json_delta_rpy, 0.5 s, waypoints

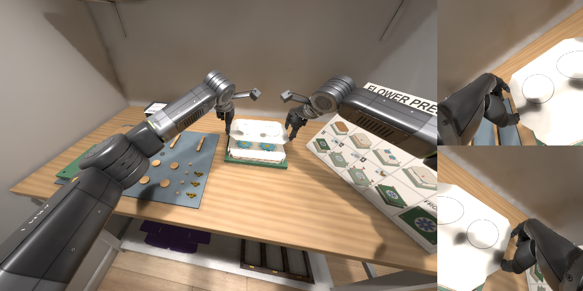R 653 -275 99, 2 7 -100, 99 -16 1, 38, tips 12 11 124, 14 84 125, 6 44 72, -10 41 63, -22 40 57. L 690 -45 100, 0 -7 -100, -99 15 -1, 36, tips 13 -12 124, 14 -82 126, 6 -44 70, -10 -40 62, -21 -39 56. Base. Head 0 30. Camera 182 -2 433, 76 0 -65, 0 -100 0

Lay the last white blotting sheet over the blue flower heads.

{"right": {"position": {"x": -8.8, "y": 5.5, "z": -3.7}, "rotation": {"roll": 0.1, "pitch": -0.4, "yaw": 0.0}, "grip": 0.39, "thumb": {"thumb_x": 3.3, "thumb_y": 1.0, "thumb_z": 0.2}, "index": {"index_x": 1.4, "index_y": -1.4, "index_z": 0.2}, "middle": {"middle_x": 0.0, "middle_y": 0.0, "middle_z": 0.5}, "ring": {"ring_x": -0.1, "ring_y": 0.1, "ring_z": 0.0}, "little": {"little_x": 1.0, "little_y": 0.0, "little_z": 1.0}}, "left": {"position": {"x": -9.1, "y": -1.9, "z": -4.1}, "rotation": {"roll": -0.2, "pitch": 0.0, "yaw": -0.3}, "grip": 0.39, "thumb": {"thumb_x": 2.0, "thumb_y": 1.0, "thumb_z": 0.0}, "index": {"index_x": 1.1, "index_y": 0.0, "index_z": 0.0}, "middle": {"middle_x": 0.0, "middle_y": 0.0, "middle_z": 1.0}, "ring": {"ring_x": 0.0, "ring_y": -0.5, "ring_z": 1.5}, "little": {"little_x": 0.1, "little_y": -0.7, "little_z": 0.1}}}
